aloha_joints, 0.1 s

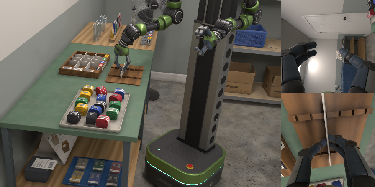R joints 5 -12 99 -27 -66 -124, 405 -281 38, -6 9 -99, -59 80 11, 0, tips 0 -9 146, 12 7 147, -12 7 147. L joints 3 -41 136 2 -35 -10, 441 221 349, 98 -6 16, 17 11 -98, 55, tips 0 37 135, 12 -35 135, -12 -36 136. Torso joints 817. Base. Camera 1850 1063 845, -69 -57 -44, -66 75 7
[0.046, -0.710, 2.367, 0.029, -0.617, -0.167, 0.44, 0.000, 0.037, 0.135, 0.012, -0.035, 0.135, -0.012, -0.036, 0.136, 0.084, -0.208, 1.723, -0.471, -1.149, -2.168, 0.00, 0.000, -0.009, 0.146, 0.012, 0.007, 0.147, -0.012, 0.007, 0.147, 0.817, 0.000, 0.000, 0.000]

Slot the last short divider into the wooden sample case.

[0.046, -0.710, 2.367, 0.028, -0.617, -0.166, 0.44, 0.000, 0.037, 0.134, 0.012, -0.036, 0.136, -0.012, -0.036, 0.136, 0.084, -0.208, 1.722, -0.472, -1.148, -2.168, 0.00, 0.000, 0.011, 0.134, 0.012, -0.010, 0.139, -0.012, -0.007, 0.139, 0.817, 0.000, 0.000, 0.001]
